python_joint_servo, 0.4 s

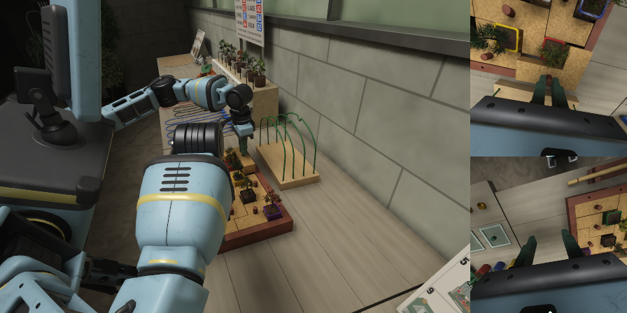R joints 141 54 -85 120 -69 102 -111, 413 -239 193, 0 0 -100, 2 100 0, 51. L joints 133 24 -98 74 102 -91 49, 603 144 111, 0 1 -100, 1 100 1, 13. Torso joints 356. Base. Camera 378 -584 601, 21 80 -56, 95 -31 -8
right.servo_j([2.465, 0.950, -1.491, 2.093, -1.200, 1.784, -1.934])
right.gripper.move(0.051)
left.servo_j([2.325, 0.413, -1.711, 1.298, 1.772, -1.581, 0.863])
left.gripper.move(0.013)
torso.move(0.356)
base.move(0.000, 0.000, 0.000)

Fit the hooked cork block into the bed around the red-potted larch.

left.servo_j([2.324, 0.414, -1.709, 1.312, 1.772, -1.580, 0.876])
left.gripper.move(0.000)
